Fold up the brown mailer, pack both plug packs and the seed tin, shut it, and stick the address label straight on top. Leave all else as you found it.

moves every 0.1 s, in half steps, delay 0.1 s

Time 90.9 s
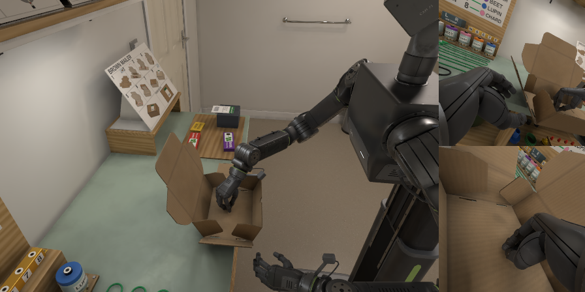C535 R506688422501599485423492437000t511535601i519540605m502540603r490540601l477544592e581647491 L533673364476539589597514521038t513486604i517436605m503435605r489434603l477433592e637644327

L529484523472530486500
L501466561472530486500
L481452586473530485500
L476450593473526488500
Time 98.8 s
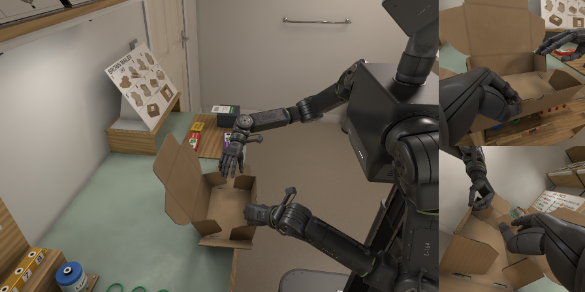C535 R511669449488587452468451419034t550568575i525612590m502617597r485601599l465580589e591638511 L526675409505571571599503490000t513471604i519461604m504458604r490458602l477458592e611658338

Rt496517486m501511490r500520484l501521485
Rt497508495i499503496m501504496l501508493
R500500500501500497500t500504498i499503497r500503497l501506494
R491502500499500485500t500501501m500501499 L497500499
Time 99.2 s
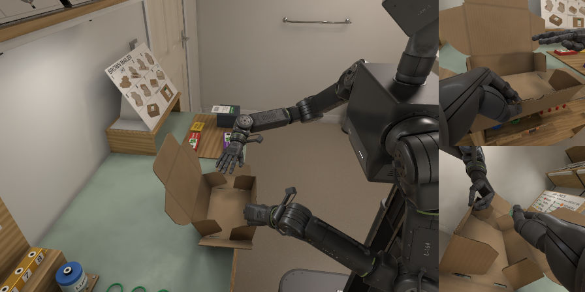C535 R511670449489587452468451419026t546586561i524619584m504628586r485621583l466601574e591638511 L526675409505571571599503490000t513471604i519461604m504458604r489458602l477458592e611658338

R479504503498500471500t499501501r500501498 L495500498501500497500
R471506502495500462500t499501501i500502498r500500499 L493500499
R468506504495498457500t499501501 L491500500500498496500
R470506503497498456500t503500501i499501498 L491500500
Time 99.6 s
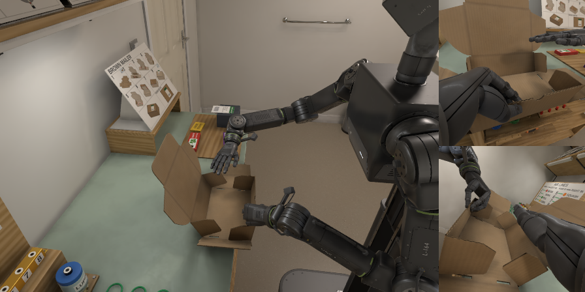C535 R508671449504587450460456420026t546587562i523621581m504629586r485621582l466603571e585637509 L525675409506570571599502490000t513471604i519461604m504458604r489458602l477458592e610658338

R470506503497498456500t502500501 L493500499i497511495r501502499l501500500
R470506503498500458500t499501500e432476471 L493500499501498497500
R470506503497500461500t498501500i500501498e433470473 L493500499
R479502503499500473500i500501499e452476483
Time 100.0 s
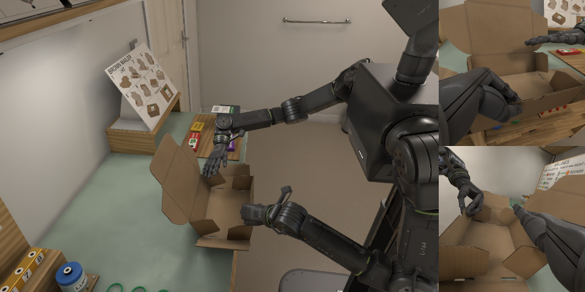C535 R502672450530580448449467420025t547587562i522620583m503629585r485621582l466603571e571633503 L524675409506570571600500491000t513471604i518461604m504458604r490458602l478458592e609659339

Re475486491 L497500499499500498500
hold
Ri501502498
R502500499500500500500
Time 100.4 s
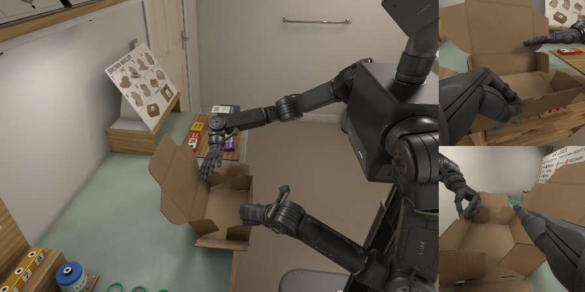C535 R501672450535578448447470420025t546587563i522621581m503629585r485621582l466603571e568632502 L523675409507571570600499491000t513471604i518461604m504458604r490458602l478458592e608659340

R502500499
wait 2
Lt500485494i498511494m500500501r500501499
R503498501
R504498500
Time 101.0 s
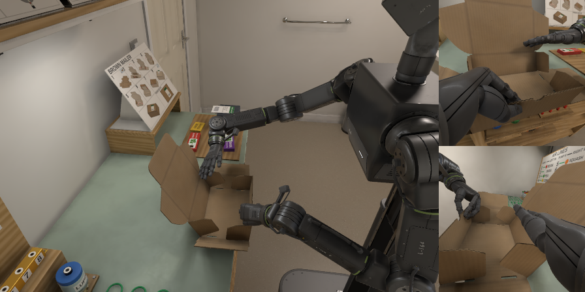C535 R501672450535578448447470420025t546587563i523621581m503629585r485621582l466603571e568631502 L523675409507571570600499491000t513471604i518461604m504458604r490458601l478458592e608659340

Lm500502498
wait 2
Lt499490497i498507496m500499500r499500500
Lt499489497i498508496m500499501r500501500
R506506499 Lt499486495i499510495
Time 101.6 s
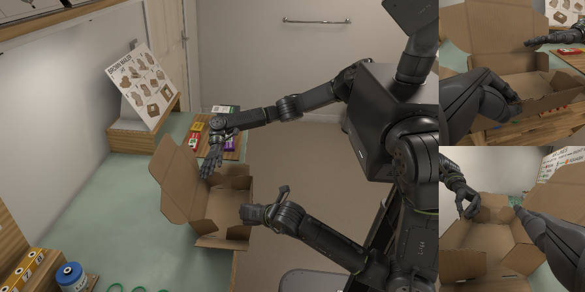C535 R501672450535578448447470420025t546587563i523621581m503629585r485621582l466603571e568632502 L523675409507571570600499491000t513471604i517461604m504458603r489458601l478458592e608659340

R517520498500502500500e510502510 Lt500484494m500502499
R523526496501502502500e516502516
R521522497502502504500 Lt500485495r500502499
R517516498501502506500 Li501511495
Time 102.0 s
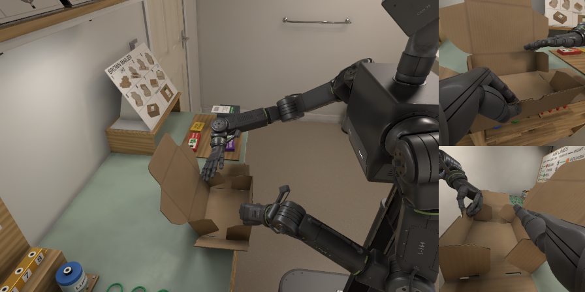C535 R504675450534578448447470421025t546587563i523621581m503629585r485621582l466603571e570632504 L523675409507571570600499491000t512471604i515461604m503458604r490458602l478458592e608659340

R514512497499500507500
R517510498500500509500
R517508498501500511500
R517508498502500512500 L502500499
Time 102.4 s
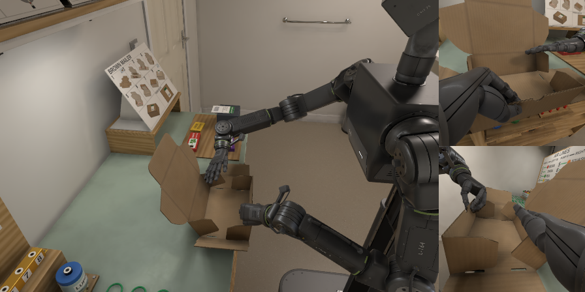C535 R506678450530580448448468421025t546587563i523621581m503629585r485621582l466603571e574633506 L523675409507571570600499491000t512471604i518461604m503458603r489458601l478458592e608659340

R516508496501500515500
R516508496501500515500
R517510498501500515500l500499501
R517510498501500515500 Lm500501500
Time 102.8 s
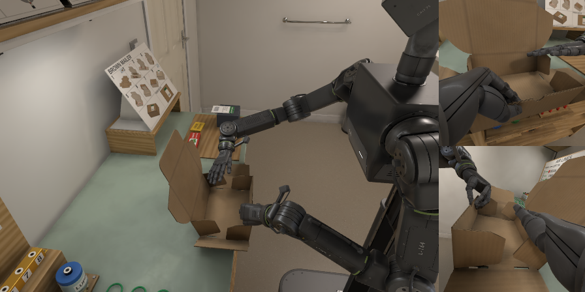C535 R508679450523583449451465421025t546587563i523621581m503629585r485621582l466604571e577634507 L523675409507571570600499491000t512471604i518461604m503458603r489458601l478458592e608659340

R515510499501500515500
R515510499500500513500l500499501
R514512497500500513500
R514512497500500513500l501499501
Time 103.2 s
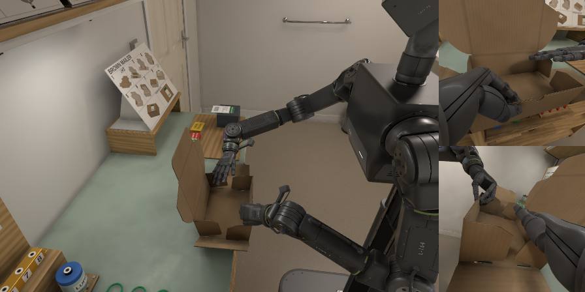C535 R511681450515585449454460420025t546587563i523621581m503629585r485621582l466602572e582636509 L523675409507571570600499491000t512471604i518461604m503458604r489458601l478458592e608659340

R514512497503500514500
R514512497503500514500l501499501
R512512498503500514500
R512514498501500511500l500500501
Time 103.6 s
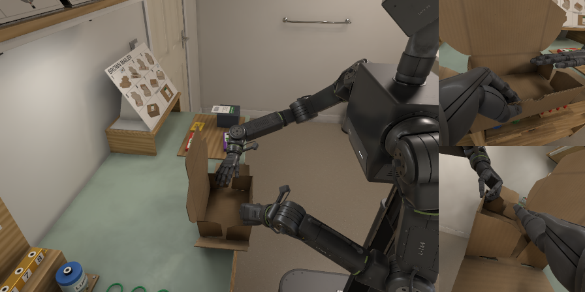C535 R513684449507587451458458420025t546587563i523621581m503629585r485621582l467602573e586637510 L523675409507571570600499491000t512471604i518461604m503458604r489458601l478458592e608659340

R508514498 L499500498500502500500
R505512497499500503500
R502510499l499500500 Lt499487495i498509495m500499500
Rl498501499 Lt500486495i498511495m501500500l499500500
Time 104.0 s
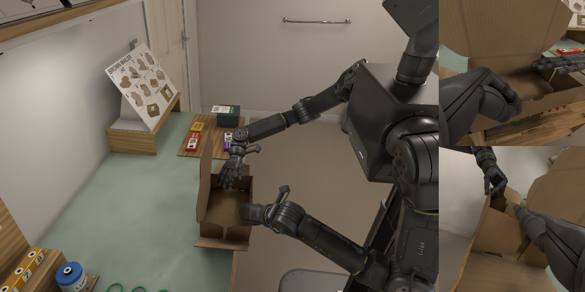C535 R514685449503587451460456420025t546587563i523621581m503629585r485621582l468603572e587638509 L523675409508571570600499490000t512471604i518461604m503458604r489458601l478458592e607659339

Rl498500500 Lt500485494i497511494
Lt499486495i496510495m500501499
Rl498497504 Lt500484494i497511494m500502499
R500504500500500500500 L499500498l500501500
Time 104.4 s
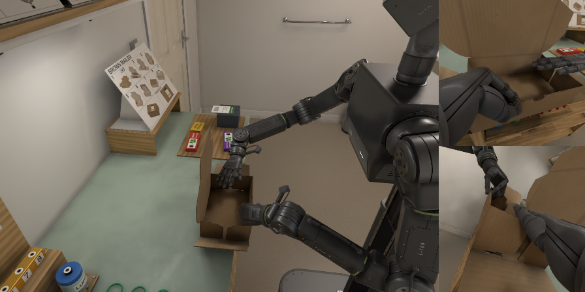C535 R514686449502587451461455420025t546587562i523621581m503629585r485621582l467606568e587638509 L523675409508571570600499490000t512472604i518462604m504459603r490458601l477458592e607659339

R499506498502500504500
R497508499501500506500l498497504
R497510499500500509500l499496504
R497510499501500511500l499496504
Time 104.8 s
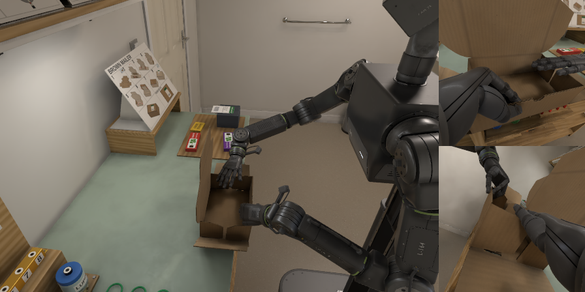C535 R513686449498587451463454419025t546588562i523621581m503629585r485621582l466604571e588639509 L523675409508571570600499490000t512471604i518461604m504459603r490458601l477458592e607659339

R497510499501500511500t501499500
R497510499502500512500t501499501l499499500
R497512499502500512500l499500499
R499512498501500511500l499500500
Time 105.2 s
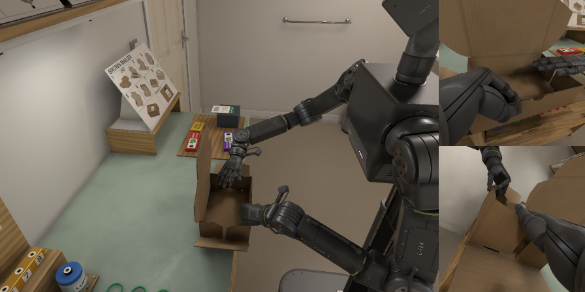C535 R512687450492587452466452419024t545589561i523621581m503629585r485621582l466601573e589640509 L523675409508571570600499490000t512471604i518461604m504459604r490458601l477458592e607659339

Rt503498502l500499501
Rt503497503l500499501 Lt500486495i498513493
R504510498501500502500t504497503
Rl500500501
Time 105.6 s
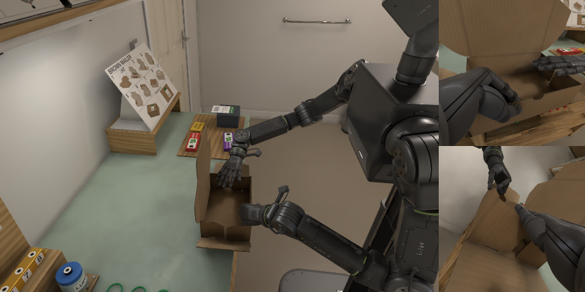C535 R511687450489587452468451419024t544589561i523621581m503629585r485621582l466602572e589640508 L523675409508571570600499490000t512471604i517460604m504459604r490459601l477459592e607659339

Rt505496503
Rl501499501
Rt505496503l501500500
Rl500501500 Li500512494l500501500
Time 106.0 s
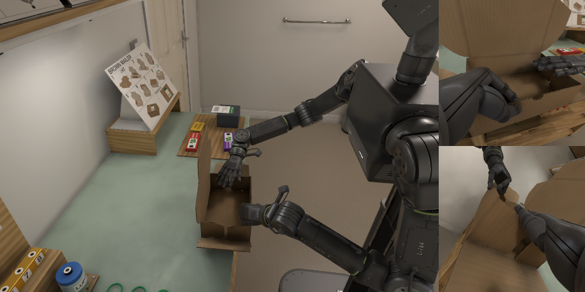C535 R511687450489587452468451419024t544588562i523621581m503629585r485621582l467602572e589640508 L523675409508571570600499490000t512471604i517460604m504459604r490459601l477459592e607659339

Rl499500500 Lt500493498i500506497m500501499r500501500
Rl499500501 Lt500501500i501500500m500499500r500499500l500499500
Li500499500l500498500
Lt500502500i500499500m500498500r500498500l500497500
Rt506496502l499500500 Lt500502500i500499499m500498500r500497500l500497500
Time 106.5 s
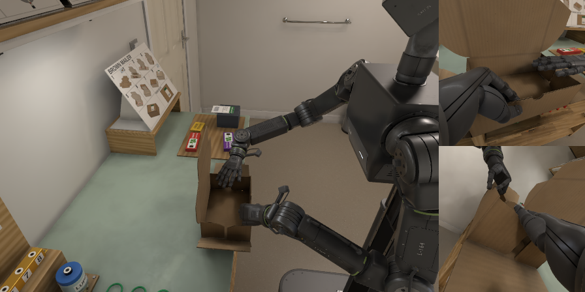C535 R511687450489587452468451419025t545588563i523621581m503629585r485621582l467604571e589640508 L523675409508571570600499490002t513472604i517458605m504457604r490458601l477457592e607659339

Lt500504500i500497500m500496500r500496500
Rt507496502 Lt500509500i500485500m500488501r500491500l499486500
Rt507496502l499499501 Lt500513500i500484500m500484501r500482501l500478500
R505510497t507496502 Lt500517500i500483500m500482501r500478501l500478500
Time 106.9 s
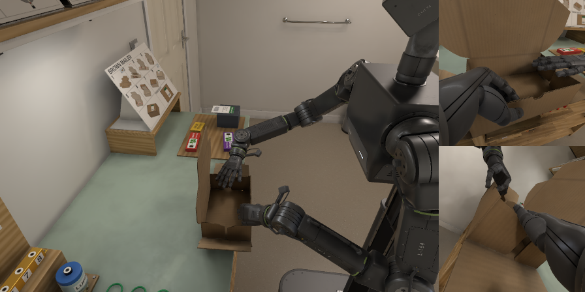C535 R511687450489587452468451419026t547587563i523621581m503629585r485621582l466605570e589640508 L523675409508571570600499490016t513478604i517450605m504450604r489451601l477449592e607659339

Rt504497502l500499501 Lt500518501i500479501m499482501r500483501l498480499
Lt500517501i501480501m499481501r500483500l500486498
Rl500499501 Lt500510500r500487500
Rl500498502 Lt500503500
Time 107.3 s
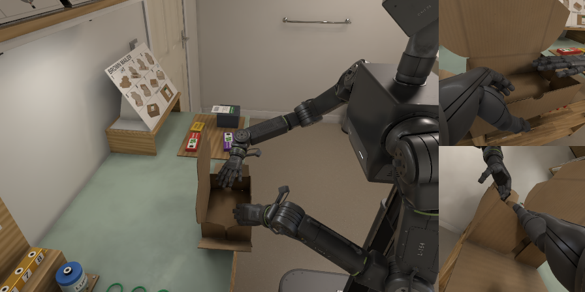C535 R511687450489587452468451419026t547587563i523621581m503629585r485621582l466604571e589640508 L523675409508571570600499490065t512501605i518424606m503424606r489424603l476423591e607659339

Rt503497502 Ll501499500
Rl500498502 Lt500499500i500499500
Rt505497502
Rt507496502l500499501 L505476497l500498499
Rt506496502 L510440492
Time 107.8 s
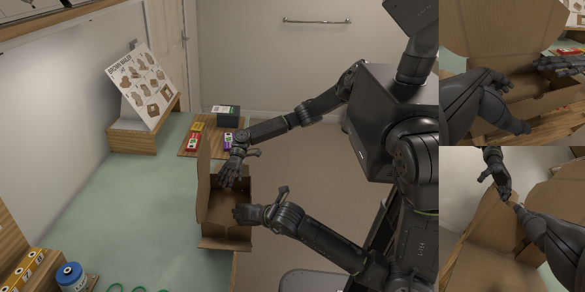C535 R511687450489587452468451419026t547587562i523621581m503629585r485621582l466602572e589640508 L523675409508571570600499490066t512500605i518422606m503422606r489421602l477422591e607659339

Rt503497502 L527430474
L552448449l500501500
Rt505496503 L563476424503498501500l500501501
L558492407508496502500l500501501
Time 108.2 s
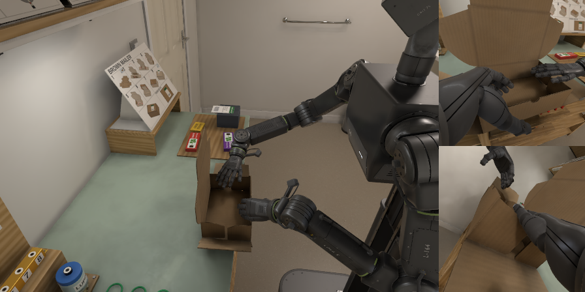C535 R511687450489587452468451419026t547587562i523621581m503629585r485621582l467602573e589640508 L530664402507571571600500491066t512500605i518421606m503422606r489421602l477421590e613657333

L541502396515492506500
L524508389521488509500l500499500
L515516398526482511500e571426425
Rt504497502 L512526418531476511500
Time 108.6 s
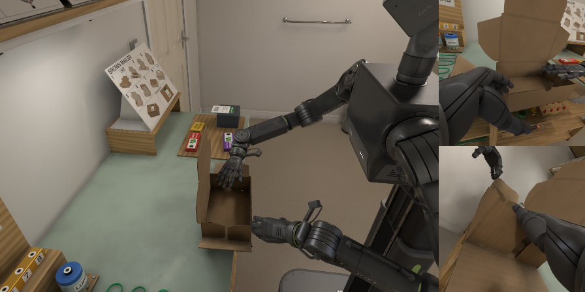C535 R511687450489587452468451419026t548586563i523621581m503629585r485621582l467602572e589640508 L535664386501564577600504496066t512500605i518421606m503422606r489421602l477421590e623648320

Rl500501500 L513532440531472511500
Rt503498501 L511530458527474508500
Rt502498501l500501499 L511526466524478507500e504456452
Rt501498501l500499501 L509530466522478506500e522484499
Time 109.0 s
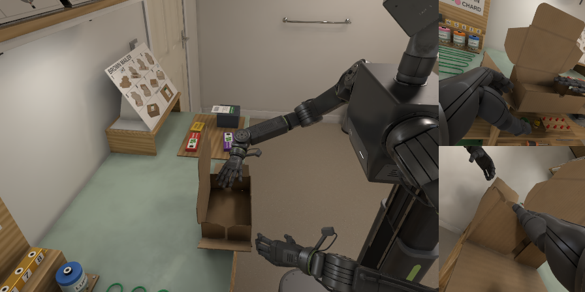C535 R511687450489587452468451419026t547587562i523621581m503629585r485621582l467604571e589640508 L537669376484547587599510513066t512500605i518421606m503422606r489421602l477421590e632636309

Rt501498502l500497503 L507536459523474505500
Rt498500502l499500500 L508536457529472507500
Rt502499502l499501498 L512532459534472511500
Rt498500501 L507530462530472513500
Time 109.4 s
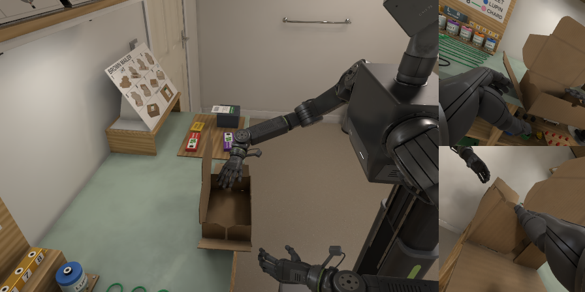C535 R512687449489587452468451419025t544588562i523621581m503629585r485621582l467603573e589640508 L538674368468531590595510530066t512500605i518421606m503422606r489421602l477421590e643641329

Rl499501498 L496528468517480518500e505530593
Rl499501498 L483524473500490521500e483526539
Rt500499502l499501497 L470520478484500525500e466526505
Rt501499502l499501497 L463516482473506526500e456528494
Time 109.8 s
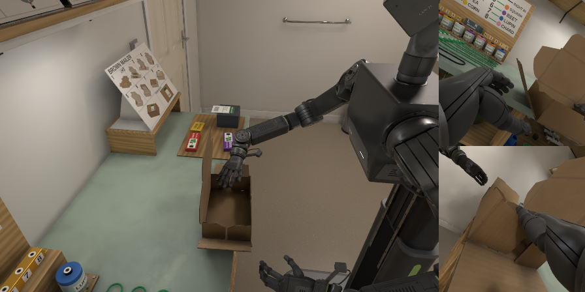C535 R512687450488587452468451419024t541589562i523621581m503629585r485621582l467603573e590640508 L536678363458522588591518538066t512500605i518421606m503422606r489421602l477421590e643645340

Rl499501497 L457514485468508529500e451526486
Rt500499502l499501497 L454512486466510530500e448524476
Rl500501497 L451512486465510528500e446522477
Rl500501496 L455506488465510528500e450518479
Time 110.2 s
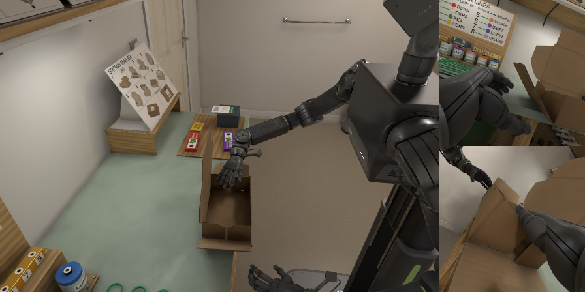C535 R512687449488587452468451419024t542589562i523621581m503629585r485621582l466603572e590640508 L529681360458531585587541528066t512500605i518421606m503422606r489421602l477421590e635650338

L464490501464512526500e464510476
L474474514463512525500e476502472
Rl500500499 L478464523465512524500e485498472
Rl500500502 L479458525465514524500e485496472
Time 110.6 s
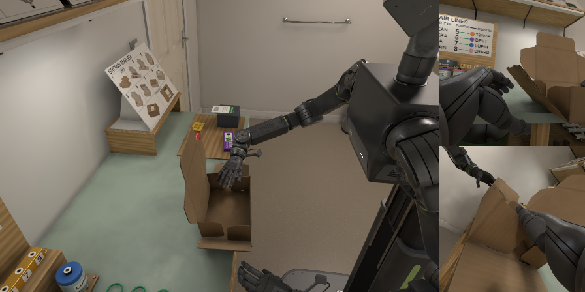C535 R512687449489587452468451419024t542589562i523621581m503629585r485621582l466604568e590640508 L522679361458544579579560509066t512500605i518421606m503422606r489421602l477421590e627652332

Rt500498503 L479458525465514524500e482496471
L479458525465514524500
L479462525465514524500
Rt500499502l500499502 L478466523465514524500
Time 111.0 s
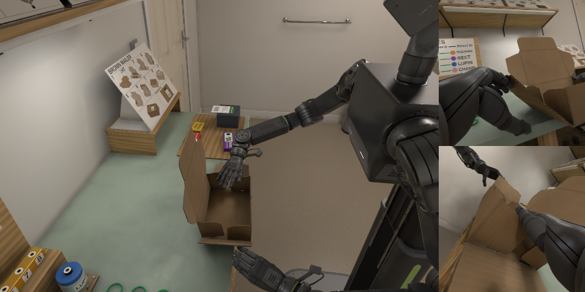C535 R512687449488587452468451419024t541589563i523621581m503629585r485621582l467605569e590640508 L519673365458553573571569491066t512500605i518422606m503422606r489421602l477421590e625651329

Rl500498502 L478472523467514523500
Rl500497504 L479476520467514523500
L479480520464512522500
Rl499498503 L480482522464514522500
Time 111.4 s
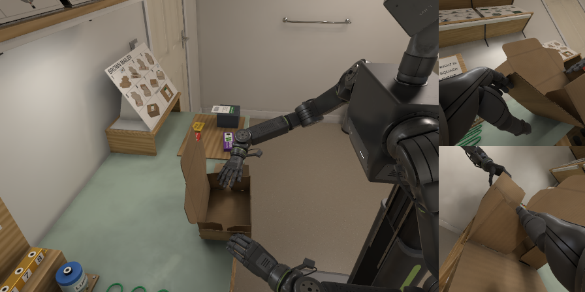C535 R512687449488587452468451419024t541589563i523621581m503629585r485621582l467604571e590640508 L515668368455562564559574469066t512500605i518422606m503422606r489421602l477421590e620651323

Rl499498502 L480482522465514524500
Rt501499501l498499501 L479482525465514524500
Rl498498502 L480482529465514524500e458490468
L481482536465514524500e455490468
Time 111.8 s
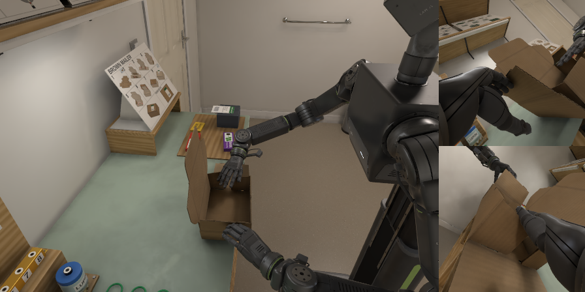C535 R512687449488587452468451419024t540589562i523621581m503629585r485621582l467602573e590640508 L511665372451569554546573449066t512500605i518422606m503422606r489421602l477421590e614650319

L482484542465514524500i500499499
L484486545465514524500
L485488547466514521500e446490480
Rl500501499 L485492547469512519500e449496489
